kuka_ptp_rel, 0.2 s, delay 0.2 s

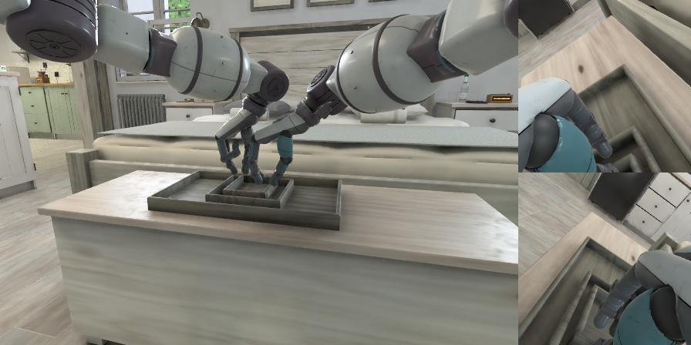R joints 99 31 -77 68 110 -56 -71, 833 -61 79, 1 13 -99, 1 99 13, 13, tips 21 41 153, 31 75 155, 6 75 154. L joints 104 3 -77 44 42 -99 130, 924 43 76, 1 -12 -99, 0 -99 12, 3, tips 23 -42 154, 25 -75 155, 9 -56 80. Torso joints 237. Camera 136 -235 280, 93 26 -25, 27 -96 -1

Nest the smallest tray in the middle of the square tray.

R: PTP_REL {A1 2.32, A2 2.23, A3 0.51, A4 3.87, A5 0.01, A6 -1.54, A7 3.36}
R: GRIP(34.1)
L: PTP_REL {A1 1.79, A2 1.75, A3 1.23, A4 3.90, A5 0.78, A6 -3.59, A7 0.09}
L: GRIP(19.6)
L: SET_index({index_x 0.3, index_y 1.2, index_z 0.0})
L: SET_middle({middle_x 0.0, middle_y -0.2, middle_z 3.1})
